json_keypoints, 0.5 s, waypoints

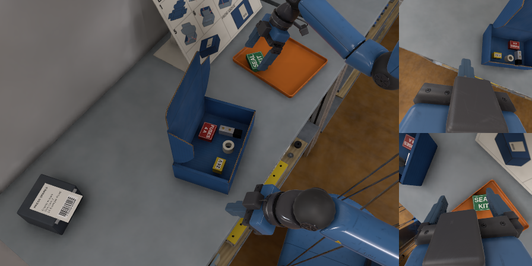R 517 -317 904, 37 32 -87, 63 -77 -2, 94. L 408 208 962, 69 -3 -72, -2 -100 2, 0. Base. Camera 323 530 1818, 23 -48 -85, -92 -38 -4
{"right": {"points": [472.5, -355.8, 1009.0, 480.5, -273.2, 905.2, 552.6, -361.4, 903.1]}, "left": {"points": [324.9, 211.0, 1049.2, 407.3, 197.8, 962.5, 407.7, 217.8, 962.1]}, "base": [0.0, 0.0, 0.000]}

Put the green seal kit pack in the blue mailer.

{"right": {"points": [462.7, -442.5, 978.2, 458.3, -357.3, 876.4, 547.0, -428.8, 876.5]}, "left": {"points": [325.1, 211.1, 1049.1, 407.6, 198.0, 962.3, 408.0, 218.0, 962.0]}, "base": [0.0, -0.1, 0.000]}
